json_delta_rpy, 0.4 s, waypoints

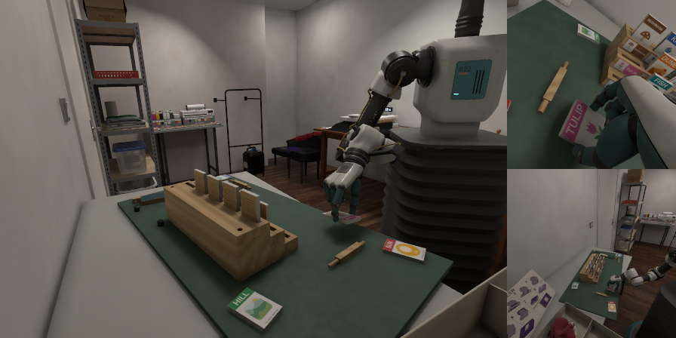R 364 -352 65, 18 2 -98, 75 -65 13, 33, tips 15 14 124, 15 80 125, 6 45 63, -10 43 56, -22 42 51. Base. Camera 1031 -403 387, -92 -26 -29, -27 96 -4

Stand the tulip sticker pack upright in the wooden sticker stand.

{"arm": {"position": {"x": 49.5, "y": -61.2, "z": 35.2}, "rotation": {"roll": 7.7, "pitch": -19.8, "yaw": -27.0}, "grip": 0.19, "thumb": {"thumb_x": 0.7, "thumb_y": 14.0, "thumb_z": -1.8}, "index": {"index_x": 0.8, "index_y": -13.4, "index_z": -1.7}, "middle": {"middle_x": 0.0, "middle_y": 0.0, "middle_z": -0.1}, "ring": {"ring_x": -0.3, "ring_y": -0.5, "ring_z": 0.2}, "little": {"little_x": 0.3, "little_y": -0.1, "little_z": -0.2}}, "base": {"forward": 0.2, "left": 0.6, "turn_left": 0.0}}
